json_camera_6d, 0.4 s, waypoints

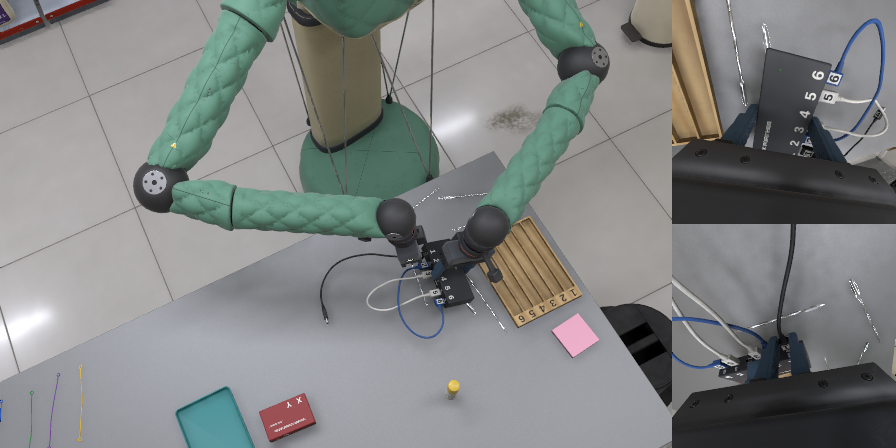R 180 71 1731, 27 39 88, -18 -88 44, 15. L 267 110 1725, -25 50 83, -92 14 -36, 70. Camera 1692, -6 -41 -91
{"right": {"position": [0.180, 0.071, 1.731], "rotation": [-0.947, 0.275, 0.167, -0.177, -0.878, 0.444], "gripper": 0.015}, "left": {"position": [0.267, 0.110, 1.725], "rotation": [0.295, 0.856, -0.425, -0.922, 0.137, -0.362], "gripper": 0.070}}

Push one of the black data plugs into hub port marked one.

{"right": {"position": [0.182, 0.071, 1.733], "rotation": [-0.945, 0.279, 0.173, -0.179, -0.879, 0.443], "gripper": 0.000}, "left": {"position": [0.265, 0.110, 1.723], "rotation": [0.307, 0.854, -0.420, -0.914, 0.142, -0.379], "gripper": 0.060}}
